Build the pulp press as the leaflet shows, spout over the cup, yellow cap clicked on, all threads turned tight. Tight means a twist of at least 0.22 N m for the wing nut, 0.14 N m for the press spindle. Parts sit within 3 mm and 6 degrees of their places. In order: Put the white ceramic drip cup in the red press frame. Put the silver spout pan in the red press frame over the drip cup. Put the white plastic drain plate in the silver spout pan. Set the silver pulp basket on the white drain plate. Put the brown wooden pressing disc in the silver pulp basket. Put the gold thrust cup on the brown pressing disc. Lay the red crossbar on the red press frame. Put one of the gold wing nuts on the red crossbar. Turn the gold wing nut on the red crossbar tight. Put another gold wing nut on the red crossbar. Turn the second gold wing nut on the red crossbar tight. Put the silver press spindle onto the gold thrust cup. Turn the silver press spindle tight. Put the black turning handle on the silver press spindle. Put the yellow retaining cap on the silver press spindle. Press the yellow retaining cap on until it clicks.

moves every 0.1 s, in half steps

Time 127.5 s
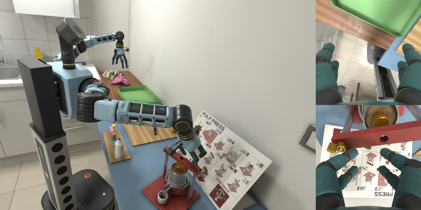C526 R546619388537589526442500581037t519475631i519528631m481528631r481473631e450571383 L432592607500600500575500434112t519566631i519434631m481434631r481566631e361558586

R513498504t500498500
R514498502t500498500
R513500500t500497500
R513500500
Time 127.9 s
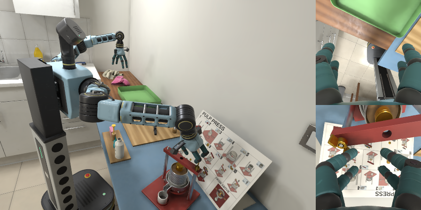C526 R549619389537589526442500581038t519474631i519528631m481528631r481473631e452571383 L432592607500600500575500434112t519566631i519434631m481434631r481566631e361558586

R514500497t500496500
R514500493
R513500491t500496501
R513500489
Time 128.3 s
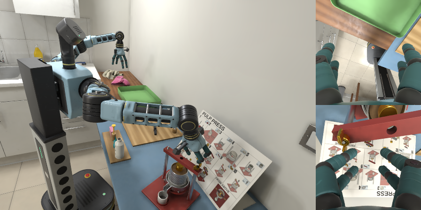C526 R551619388537589526442500581038t519473630i519528631m481528631r481473631e455571384 L432592607500600500575500434112t519566631i519434631m481434631r481566631e361558586

R509500487
R505500484t499496501
R504500482
R503500483
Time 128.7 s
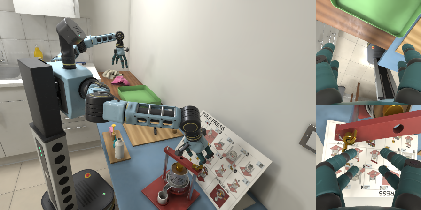C526 R553618387537589526442500581039t518472631i519528631m481528631r481473631e457572384 L432592607500600500575500434112t519566631i519434631m481434631r481566631e361558586

R500500482
R497500481
R496500482t501496500
R494500483
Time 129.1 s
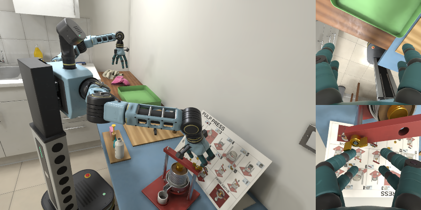C526 R553619384537589527442500581041t518471631i519528631m481528631r481473631e457572384 L432592607500600500575500434112t519566631i519434631m481434631r481566631e361558586

R492498484
R489498483t501499500
R487498484
R487498487
